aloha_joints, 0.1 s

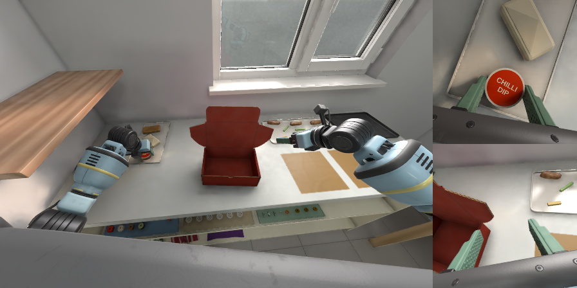R joints 62 53 -46 109 55 -57 18, 578 -241 191, 65 36 -67, 48 -88 -1, 75. L joints 44 32 -16 84 27 -84 26, 573 404 28, 37 11 -92, 27 -96 0, 59. Torso joints 483. Base. Head 5 46. Camera 138 7 586, 69 6 -72, 9 -100 0
[0.771, 0.559, -0.283, 1.471, 0.466, -1.467, 0.453, 0.54, 1.087, 0.917, -0.805, 1.897, 0.967, -1.003, 0.308, 0.68, 0.483, 0.000, 0.000, 0.000, 0.086, 0.803]

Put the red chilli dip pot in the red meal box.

[0.773, 0.561, -0.282, 1.476, 0.468, -1.474, 0.454, 0.51, 1.087, 0.917, -0.805, 1.897, 0.967, -1.003, 0.308, 0.68, 0.483, 0.000, 0.000, 0.000, 0.085, 0.800]
